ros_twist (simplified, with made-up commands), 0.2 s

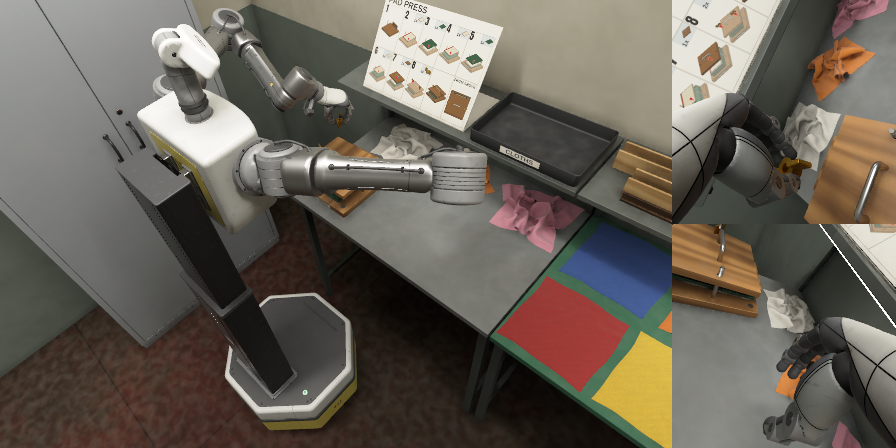R 540 -337 978, 0 0 -100, 59 81 0, 54, tips 13 15 134, 25 86 136, 6 86 135, -11 87 131. L 538 77 1067, 14 22 -97, -85 52 0, 16, tips 16 -35 134, 26 -66 135, 7 -67 136, -11 -46 60. Base. Camera -288 -924 2050, 38 53 -76, 70 -70 -14

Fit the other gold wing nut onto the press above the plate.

right_twist: {linear: {x: 0.000, y: 0.000, z: 0.000}, angular: {x: 0.00, y: 0.00, z: 0.00}}
right_gripper: {position: 0.054}
right_thumb: {thumb_x: 0.000, thumb_y: 0.000, thumb_z: 0.000}
right_index: {index_x: 0.000, index_y: 0.000, index_z: 0.000}
right_middle: {middle_x: 0.000, middle_y: 0.000, middle_z: 0.000}
right_ring: {ring_x: 0.000, ring_y: 0.000, ring_z: 0.000}
left_twist: {linear: {x: -0.049, y: -0.154, z: -0.107}, angular: {x: -0.01, y: 0.00, z: 0.52}}
left_gripper: {position: 0.001}
left_thumb: {thumb_x: 0.000, thumb_y: 0.000, thumb_z: 0.000}
left_index: {index_x: 0.000, index_y: 0.000, index_z: 0.000}
left_middle: {middle_x: 0.000, middle_y: 0.000, middle_z: 0.000}
left_ring: {ring_x: 0.000, ring_y: 0.000, ring_z: 0.000}
cmd_vel: {linear: {x: 0.000, y: 0.000}, angular: {z: 0.00}}
